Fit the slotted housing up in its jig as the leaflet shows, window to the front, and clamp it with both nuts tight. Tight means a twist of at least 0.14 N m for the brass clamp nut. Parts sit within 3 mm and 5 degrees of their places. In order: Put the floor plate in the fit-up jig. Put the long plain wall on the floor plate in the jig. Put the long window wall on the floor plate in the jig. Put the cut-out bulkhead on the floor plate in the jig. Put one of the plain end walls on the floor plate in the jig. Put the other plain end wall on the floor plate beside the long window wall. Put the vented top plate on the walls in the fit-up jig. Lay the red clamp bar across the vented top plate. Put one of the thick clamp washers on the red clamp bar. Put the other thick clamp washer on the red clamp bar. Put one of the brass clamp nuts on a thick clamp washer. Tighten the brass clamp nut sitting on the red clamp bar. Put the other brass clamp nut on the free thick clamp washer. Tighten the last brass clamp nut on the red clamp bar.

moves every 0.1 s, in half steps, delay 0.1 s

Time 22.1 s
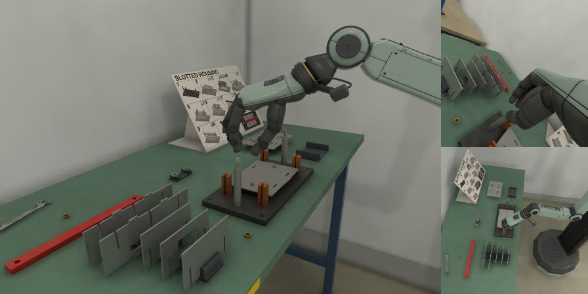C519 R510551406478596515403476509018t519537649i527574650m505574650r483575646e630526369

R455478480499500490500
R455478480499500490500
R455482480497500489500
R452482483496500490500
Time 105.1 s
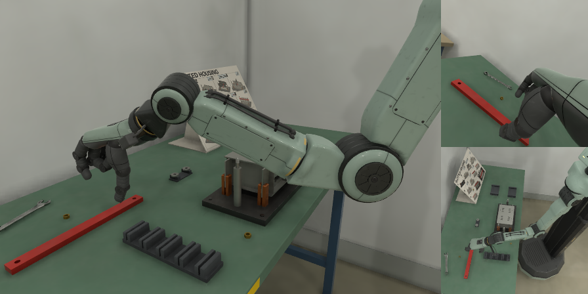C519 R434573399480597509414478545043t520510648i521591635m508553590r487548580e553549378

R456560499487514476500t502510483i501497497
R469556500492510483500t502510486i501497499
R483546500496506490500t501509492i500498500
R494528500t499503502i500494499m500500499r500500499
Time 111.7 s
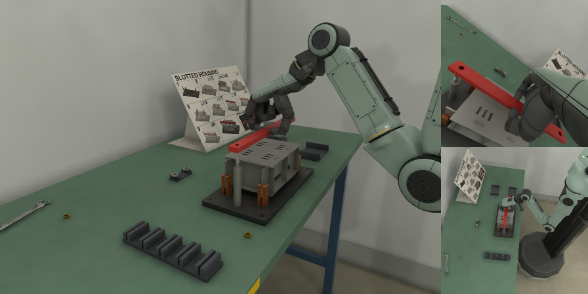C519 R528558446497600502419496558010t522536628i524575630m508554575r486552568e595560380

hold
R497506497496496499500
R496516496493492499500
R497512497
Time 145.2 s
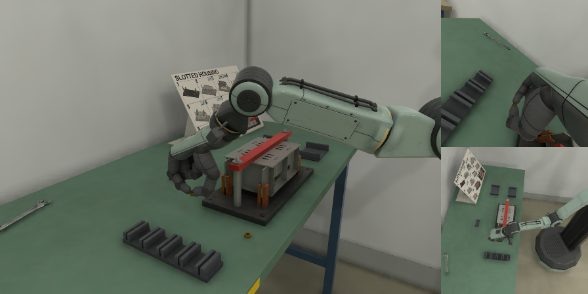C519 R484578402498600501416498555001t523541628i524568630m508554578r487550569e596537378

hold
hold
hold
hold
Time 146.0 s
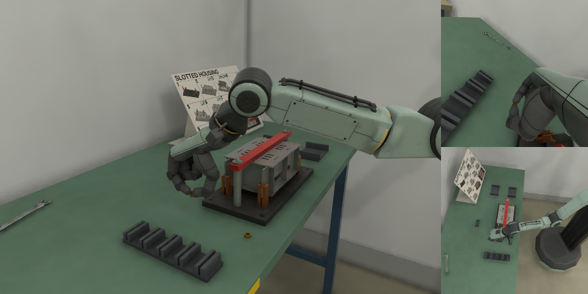C519 R483579402499600501416498555001t523541628i524568630m508554578r487550569e596537378

R510482504500482500500
R518468510500466500500
R524458516499456501500
R527456516499452501500
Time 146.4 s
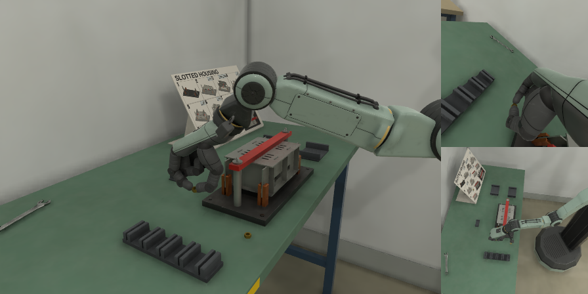C519 R486574404498600501408498540001t523541628i524568630m508554578r487550569e599539381

R528456517500450500500
R528458517500448500500
R528458517499448501500
R531460517499450499500
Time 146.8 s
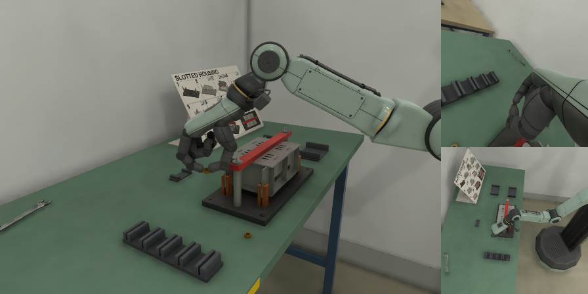C519 R492565407497600501400497503001t523541628i524568630m508554578r487550569e601539388

R534466520499450499500
R535472521497450500500
R540482523499450499500
R542492525499450499500
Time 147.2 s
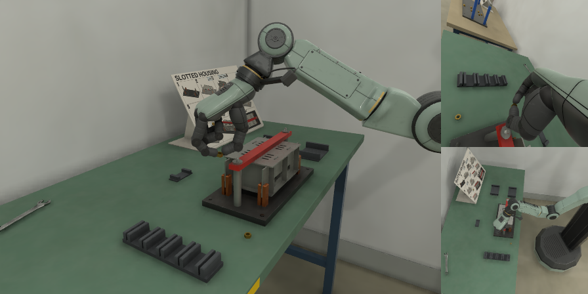C519 R500558411496600499406496466001t523541628i524568630m508554578r487550569e600536396

R538508521499458499500
R530516518499468499500
R517514508499482499500
hold
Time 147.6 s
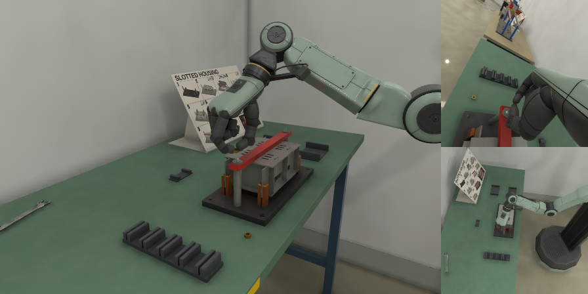C519 R507560415497600498419496441001t523541628i524568630m508554578r487550569e601535401

hold
hold
R501506501
R501514501
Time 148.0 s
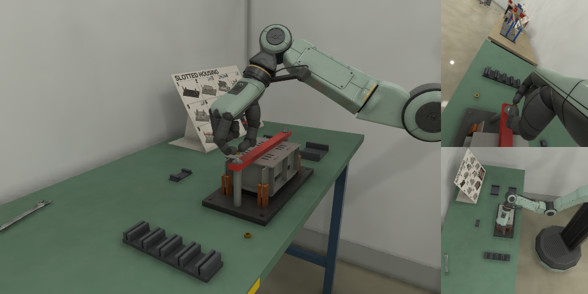C519 R507561415497600498420496440001t523541628i524568630m508554578r487550569e601535401

R500514500
R500510500
R500508500
R500508500500502500500
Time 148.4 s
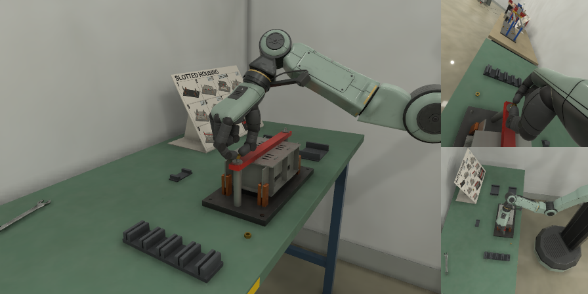C519 R507563415497600498420497440001t523541628i524568630m508554578r487550569e602535401

R500504500500516500500
R501504501500530500500
R501504501500536500500
R500504500500536500500
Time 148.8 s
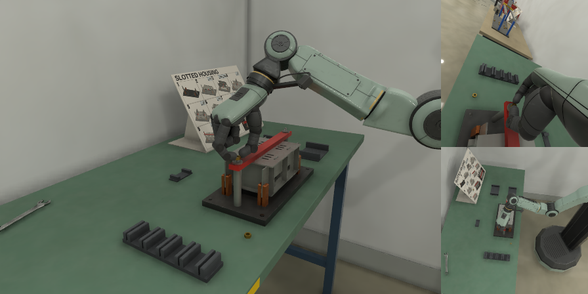C519 R507563415497600498410497456001t523541628i524568630m508554578r487550569e605539398

R500504500500536500500
R501502501500534500500
R501502501500522500500
hold
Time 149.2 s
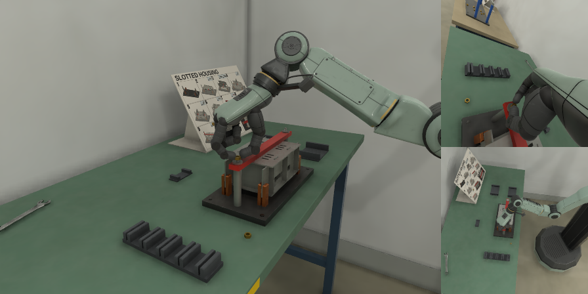C519 R507563415497600499403496477001t523541628i524568630m508554578r487550569e608542394

hold
R500500500500486500500
R500496500500470500500
R500492500500464500500
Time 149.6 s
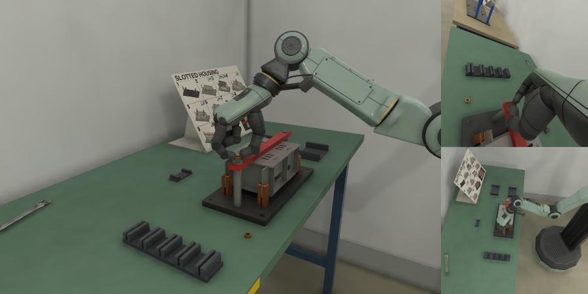C519 R507563415497600499406497467001t523541628i524568631m508554578r487550569e607541396

R500490500500462500500
R500488500500462500500
R501488501500466500500
R501492501499480501500t499502500
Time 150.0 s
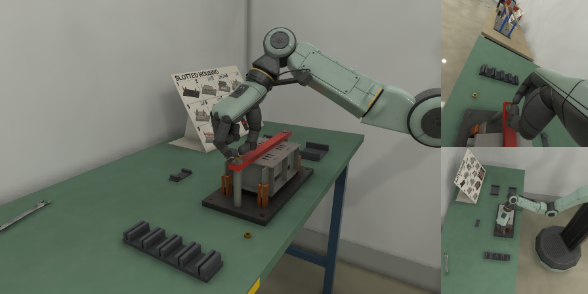C519 R508561416497600498418497442000t523544627i525565629m508554578r487550569e602536401

R500498500t499499502i500501502m500499512r500498511
Rt499503502i500498502
Rt500504501
Rt500501500i499503500
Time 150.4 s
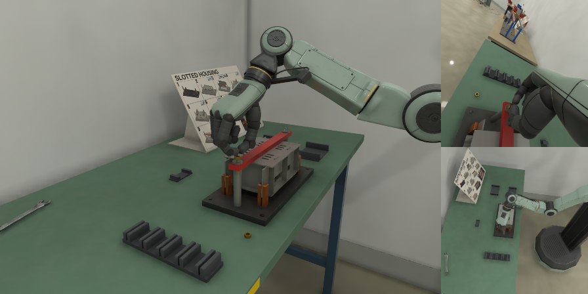C519 R508561416497600498420496440000t522546629i525564631m508552589r487548579e602535401

Rt500495500i499508500
Rt500492500i499510500
hold
hold
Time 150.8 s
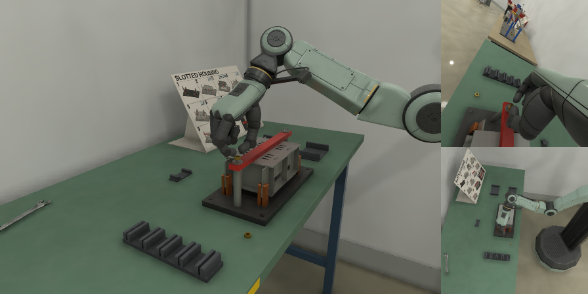C519 R508561416497600497420496440004t522540629i524574631m508553590r487548580e602535401

hold
hold
R500504500500504500500
R500508500500512500500
R499510499500518500500
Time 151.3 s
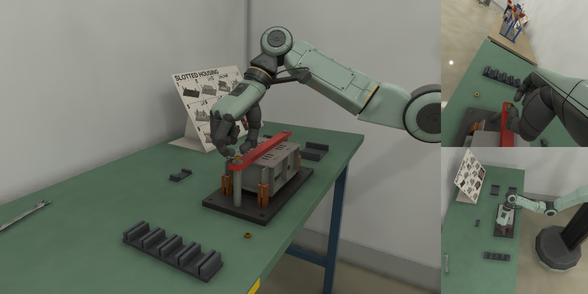C519 R508562416497600498418496442006t522538629i524574631m508553590r487548580e602536400

R500510497500518500500
R501508499500512500500
R500504500501506501500
hold
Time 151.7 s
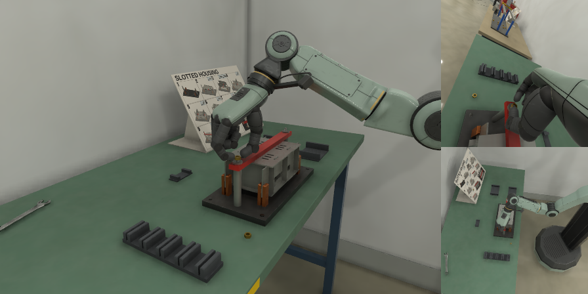C519 R507564415496600498412496452006t522538629i524574631m508553590r487548580e605538399

hold
R489506494t500502500i500499500
R483510489i500498500
R504506482
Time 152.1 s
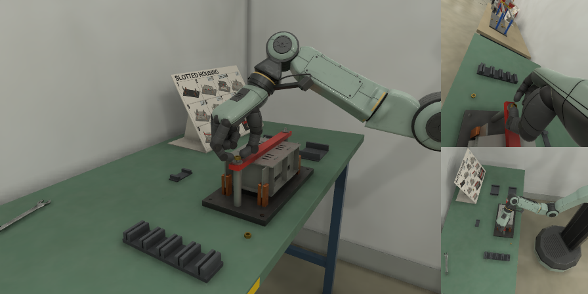C519 R506564415496600498412496452008t522537629i524574631m508553590r487549580e604538398

R525506480t500505499
R524504504t501505499
R509500534t500502500
R486498540t500500499
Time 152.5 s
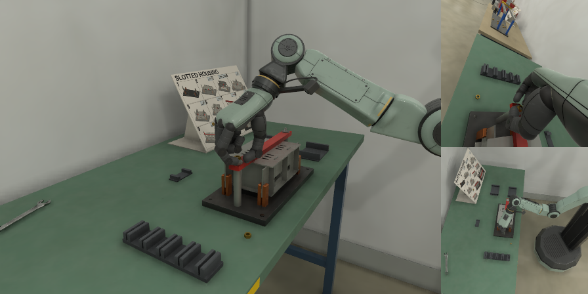C519 R510565414496600499412496452003t522541629i524573631m508553590r487549580e607540398

R467500530t500499500
R470500499
R489500466
R517498458
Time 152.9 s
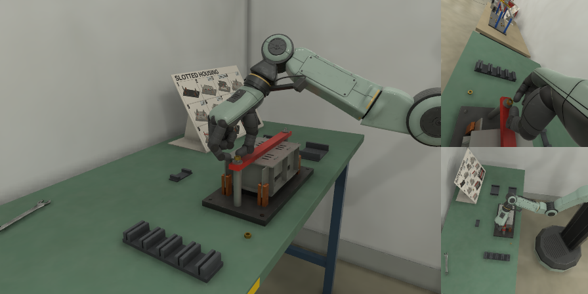C519 R505565417497600498412496452004t522540629i524573631m508553590r487549580e603537399

R537498466
R528500497t505505499
R509502534t502502499
R483502542t500501500
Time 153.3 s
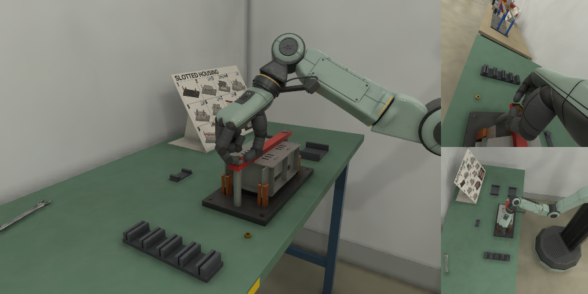C519 R510565414496600499412496452003t523540629i524573631m508553590r487549580e607540398

R467502530t499500500
R473500499i500497499
R490498465500500500500
R517498458
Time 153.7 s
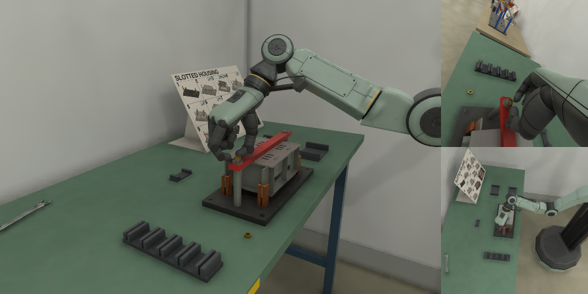C519 R505565417497600498412496452004t521540629i524573631m508553590r487549580e603537399

R535500467t503502499
R527500499t505505498
R510500533t502502499
R484502541
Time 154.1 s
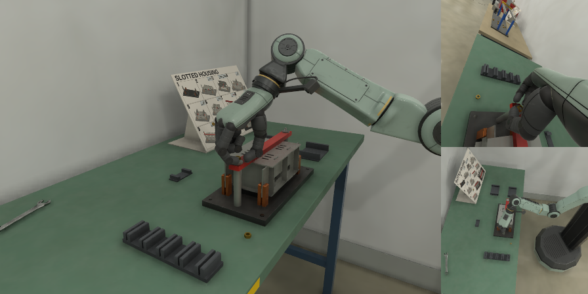C519 R510565414496600499412496452003t523540628i524572631m508553590r487549580e607540398

R466502531t499500500
R472500500
R490498465
R517498458
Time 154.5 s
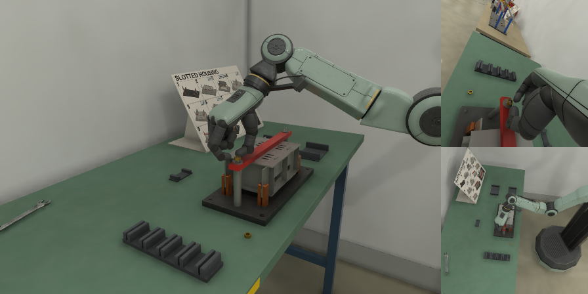C519 R505565417497600498412496452003t521540629i524572631m508553590r487549580e603537399

R535500467t503502500
R528500497t505504499
R510500533
R483502542
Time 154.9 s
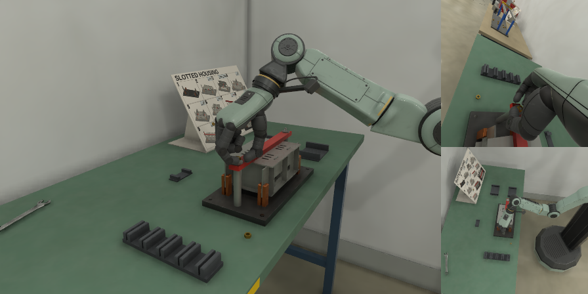C519 R510565414496600499412496452003t522540629i524572631m508553590r487549580e607540398

R466502534t499500500
R472500500
R490498467
R517498458
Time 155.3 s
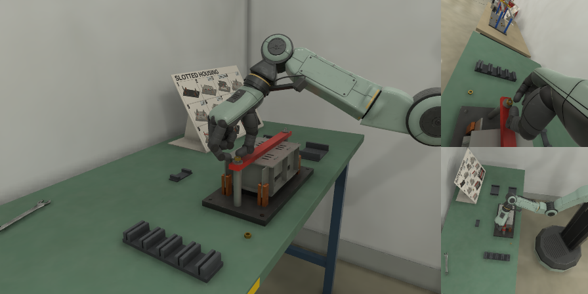C519 R505565417497600498412496452004t521540629i524572631m508553590r487549580e603537399

R535500467t503502500
R527502499t505504499
R509502534
R484502541t500501500
